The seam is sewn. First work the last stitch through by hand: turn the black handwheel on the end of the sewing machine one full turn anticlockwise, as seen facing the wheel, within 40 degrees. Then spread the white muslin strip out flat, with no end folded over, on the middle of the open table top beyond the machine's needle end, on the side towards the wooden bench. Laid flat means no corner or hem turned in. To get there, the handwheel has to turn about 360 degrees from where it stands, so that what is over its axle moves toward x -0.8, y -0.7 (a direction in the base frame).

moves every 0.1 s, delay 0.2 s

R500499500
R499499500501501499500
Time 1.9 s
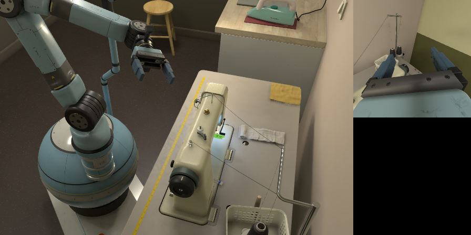C542 R485655460533512406414463465094e359617528

R498501499503503496500
R497503498506506493500
R496504496509509490500
R494506495512512486500
R492509493515517481500
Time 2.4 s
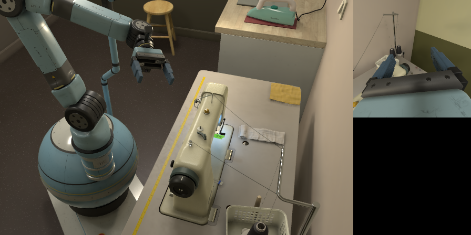C542 R484656459527518405408474470094e362616528

R491512492516521478500
R490513492516524477500
R489513492515526476500
R490513492514528476500
R491513492512529477500
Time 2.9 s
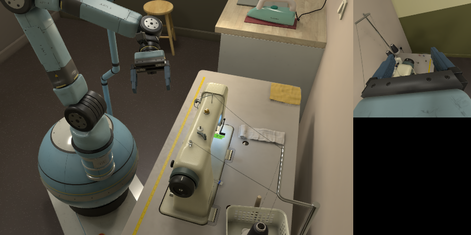C542 R479663455501539408402518507094e372613528

R491513492511531477500
R490513492509532478500
R491514492508533480500
R492514493507534482500
R492514493505534483500
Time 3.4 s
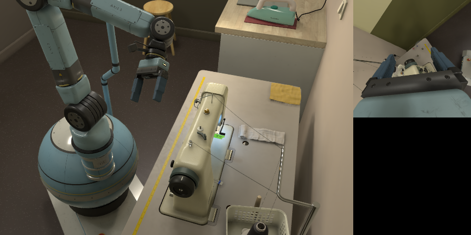C542 R474670450473561426437547562094e386610526

R492513493504535484500
R493513492503537485500
R494514492503537487500
R494514493502537489500
R495513493502538492500
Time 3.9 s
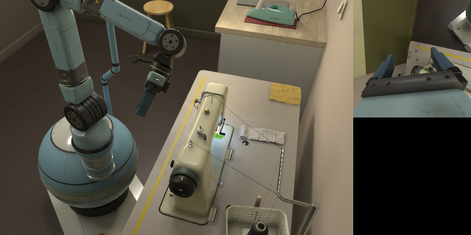C542 R470679446453577457504551586094e400608519

R496513492502539494500
R496513492501539495500
R496513492501539497500
R498514491501539499500
R499514490502539501500
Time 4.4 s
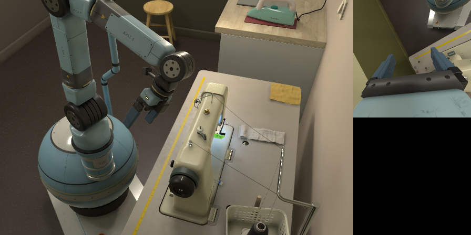C542 R468686442445584497566545561094e413608507

R499514491502539503500
R500514490503539505500
R501514489504539507500
R502514488505538508500
R503514487506537510500e523511469
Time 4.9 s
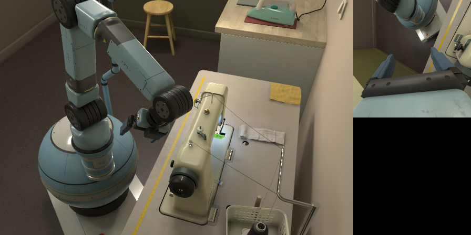C542 R468694436453579539587550504094e426612491

R504514486507537511500
R506515485509536513500
R505515483510535514500
R508516481512534515500
R509516479514533515500
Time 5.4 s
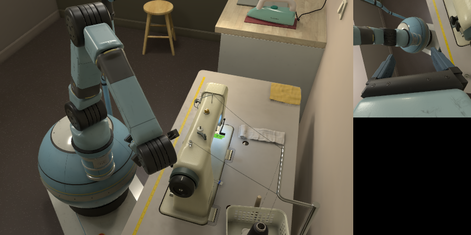C542 R470702429474564572564567463094e435617477

R510516480514528514500e509521460
R509512483512522512500e492517461
R507510485511518510500e482514463
R508510483511517510500e481516464
R514514477514520512500e480523456
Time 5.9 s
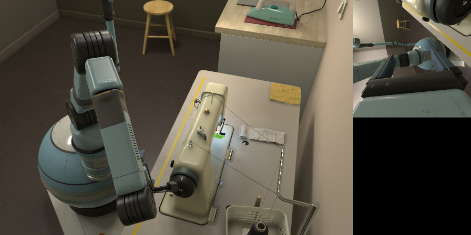C542 R476711418505540592519590460094e438629452

R519519471518523514500e480531450
R525523466521523514500e481538447
R531524466521520513500e482542448
R532520475517515510500e483536459
R531514490512511507500e490525475
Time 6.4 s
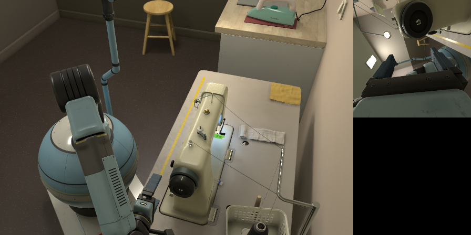C542 R487722402533513593485598491094e428646427

R523507503508507504500
R513502509504504502500
R505499509
hold
R500499501500500500500
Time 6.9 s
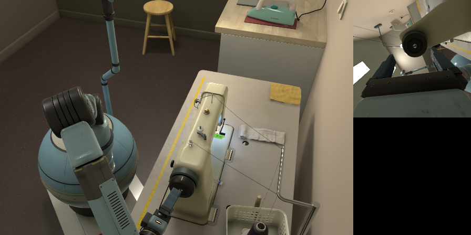C542 R497726402543504590477597507094e427652421

hold
hold
hold
R499497501
hold
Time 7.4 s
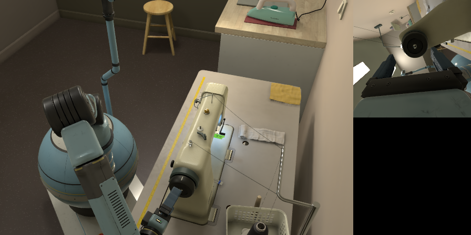C542 R497726402543504590477597507094e427652421

R499497501
hold
hold
hold
R502499503
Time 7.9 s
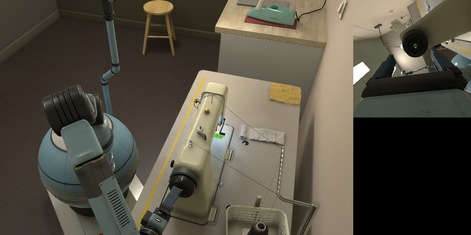C542 R497726402543504590477597507094e427652421

R504500507500499500500
R506503511501497500500
R508505514501496499500
R508506515501496499500
R508505516501496500500
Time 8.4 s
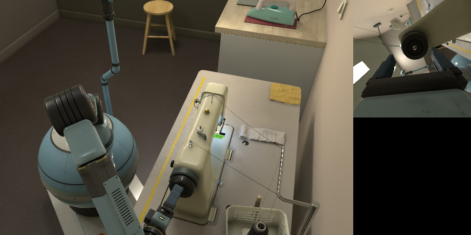C542 R500728406540503591478597507094e429652421

R507503516501495500500
R506500516501496500500
R505499514501496500500
R505499513
R504499511500497499500
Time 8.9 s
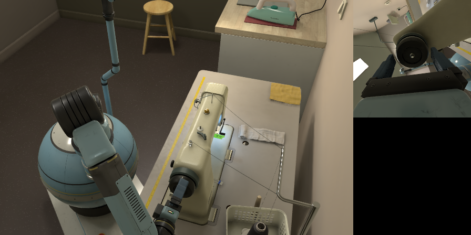C542 R503729414533501594477597507094e433653422

R502498509
R501499505500499500500
hold
hold
R499498500500500500476
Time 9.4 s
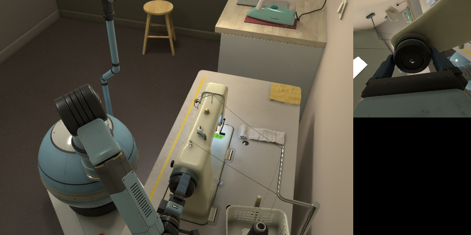C542 R505730417530500595478597507094e434653422

hold
hold
hold
hold
hold
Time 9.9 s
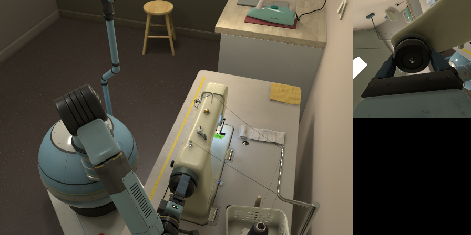C542 R505730417530500595477597507085e434653422

hold
R500498501499500496500
R500498501498500492500e493503496
R500498501496500486500e482506490
R500498501494500480500e479508488
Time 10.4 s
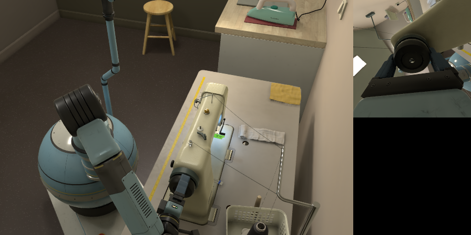C542 R505730417530500595483598505085e433653422

R500498501492500473500e482507490
R500498501490500467500e485507491
R500498501488500460500e483508490
R500498501486500455500e481510489
R500498501485500453500e479512488
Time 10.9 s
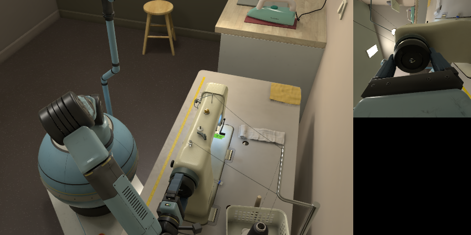C542 R505730417530500595528595491085e425656417

R500498501485500452500
R500498501486500452500
R500498501486500452500
R500498501486499452500
R500498501486499452500e476523485
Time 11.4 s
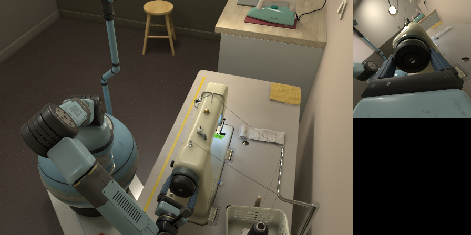C542 R505730417531501595592524470085e412663410

R500498501486499452500e475526484
R500498501486499452500e476527485
R500498501486499453500e478529485
R500498501486499453500e478531485
R500498501486499453500e483528488
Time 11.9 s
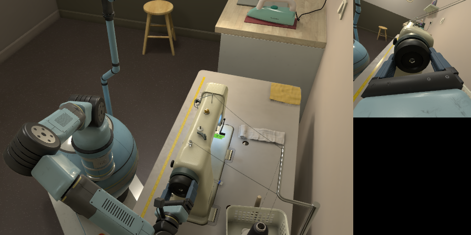C542 R505730417531501595573436477085e398675403

R500498501486499454500e485527489
R500498501486499454500
R500498501486499453500
R500498501485499452500
R500498501485499452500
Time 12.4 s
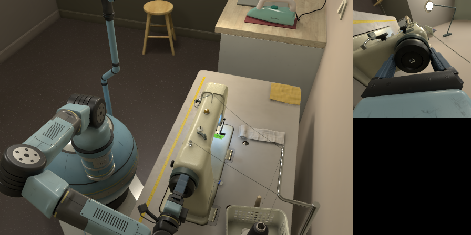C542 R505730417531501595496400502085e388691397

R500498501486499452500
R500498501486499453500e488552491
R500498501486499453500
R500498500486499452500
R500498500487499452500
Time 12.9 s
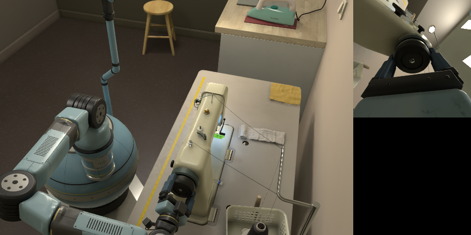C542 R505730417531502595426437525086e382710393

R500498501487498452500
R499498501486498452500
R499498501486497452500
R499498501486497453500
R499498501486498453500
